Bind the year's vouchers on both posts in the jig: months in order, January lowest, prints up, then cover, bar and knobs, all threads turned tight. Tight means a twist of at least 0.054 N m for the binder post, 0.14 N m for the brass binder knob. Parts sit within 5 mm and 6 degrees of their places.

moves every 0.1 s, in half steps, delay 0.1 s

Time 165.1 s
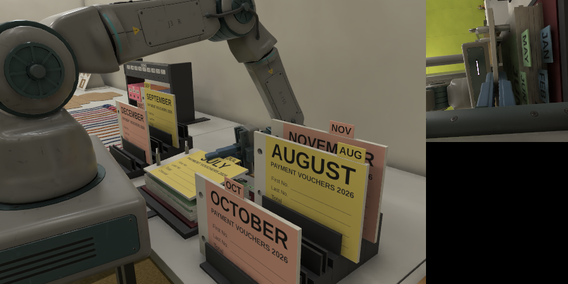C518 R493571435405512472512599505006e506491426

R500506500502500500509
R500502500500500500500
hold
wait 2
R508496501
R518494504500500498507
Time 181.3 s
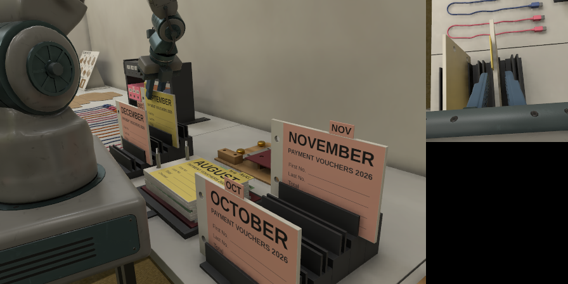C518 R454543497469584544582500558024e460430412

hold
R500500498500500500476
hold
hold
hold
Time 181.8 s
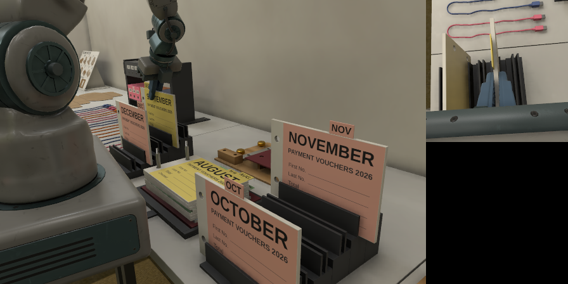C518 R454543497469584544582500558006e460430412

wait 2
R500490500
R500476500
R502454498
R505436493
R512422484500500502500
R520414472497500504500
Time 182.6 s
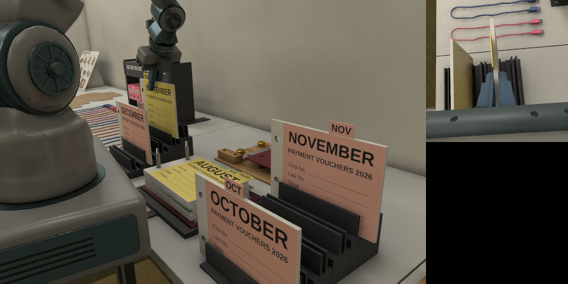C518 R455534496469584544582500558006e457426408

R527410463497500504500
R532410458497500504500
R535416454495500505500
R537426453493500509500
R539452449488500514500
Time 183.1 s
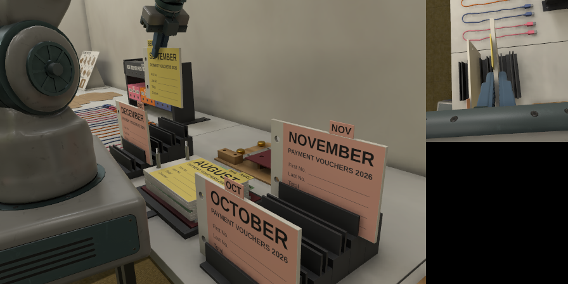C518 R462511487466584542582505558006e452418392

R540478445485500522500
R542496443480502528500
R544506441478502529500
R543510439478500529500
R543510439478500529500
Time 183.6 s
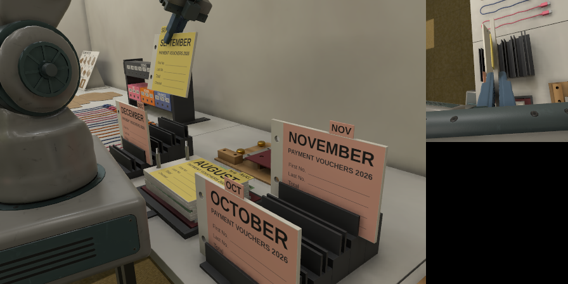C518 R473505472449581529579530554006e457418390

R543510439478502529500
R545510439478502529500
R540514443478500529500e547528529
R536524446476500529500
R524542455476500529500
